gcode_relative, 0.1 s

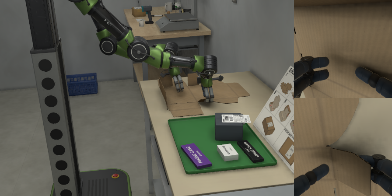R 663 -142 840, 6 11 -99, 1 -99 -11, 44, tips 0 -31 130, 12 30 131, -12 30 131. L 552 10 834, 15 -42 -90, 6 91 -41, 41, tips 0 28 128, 12 -30 131, -12 -29 131. Base. Camera 210 -1882 1589, 8 92 -38, 99 -11 -5

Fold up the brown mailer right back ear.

T1 G91 G1 X0.2 Y7.6 Z5.4 A-1.5 B-1.2 C-0.1 S43.8
T2 G91 G1 X-0.2 Y0.5 Z0.7 A0.0 B0.0 C0.0 S59.9
